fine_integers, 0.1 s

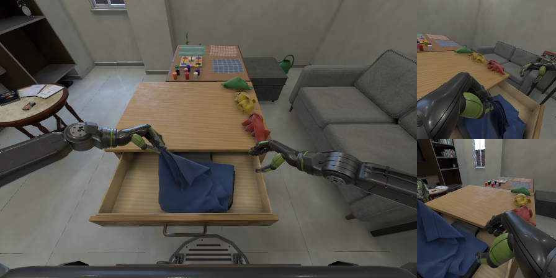R 383 -165 879, 0 65 -76, 98 17 14, 50, tips 15 14 124, 21 79 125, 4 79 125, -13 80 122, -28 81 109. L 411 161 915, -29 -74 -61, -89 45 -12, 0, tips 15 -36 125, 22 -51 126, 1 -50 126, -12 -47 122, -28 -49 109. Base. Head 0 50. Camera 98 0 1336, 64 0 -77, 0 -100 0
38316,-16522,87946,-16193,-20274,-7516,5000,1505,1437,12432,2071,7941,12504,403,7934,12507,-1268,7963,12166,-2774,8149,10934,41084,16066,91516,11594,-20168,7174,0,1475,-3616,12502,2175,-5065,12577,144,-5003,12592,-1246,-4667,12196,-2791,-4912,10923,0,0,0,3,8712

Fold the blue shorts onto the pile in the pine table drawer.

38523,-16213,88718,-16186,-20271,-7525,5021,1509,1422,12432,2069,7958,12505,405,7940,12503,-1264,7953,12165,-2768,8168,10931,41309,16205,92854,12301,-18926,7806,0,2053,-7525,10465,1829,-2782,11472,480,-3853,11954,-1244,-4735,12190,-2768,-4988,10922,-2,3,1,-4,8712
